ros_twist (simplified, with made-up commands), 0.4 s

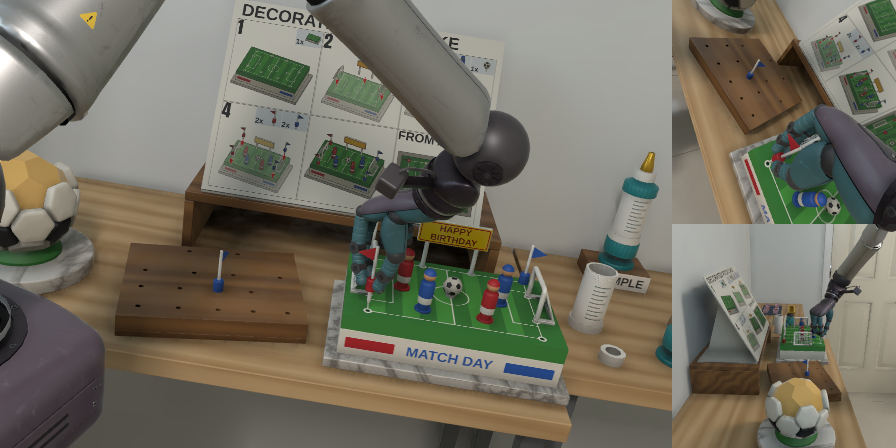R 531 -202 121, -1 2 -100, 56 83 1, 7, tips 14 34 124, 23 55 126, 6 57 125, -10 42 59, -21 40 54. Camera -269 -376 540, 88 25 -40, 34 -93 15

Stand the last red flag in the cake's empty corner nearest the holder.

twist: {linear: {x: 0.001, y: 0.003, z: -0.002}, angular: {x: 0.00, y: 0.00, z: 0.00}}
gripper: {position: 0.000}
thumb: {thumb_x: 0.000, thumb_y: 0.000, thumb_z: 0.000}
index: {index_x: 0.000, index_y: 0.000, index_z: 0.000}
middle: {middle_x: 0.000, middle_y: 0.000, middle_z: 0.000}
ring: {ring_x: 0.000, ring_y: 0.000, ring_z: 0.000}
little: {little_x: 0.000, little_y: 0.000, little_z: 0.000}
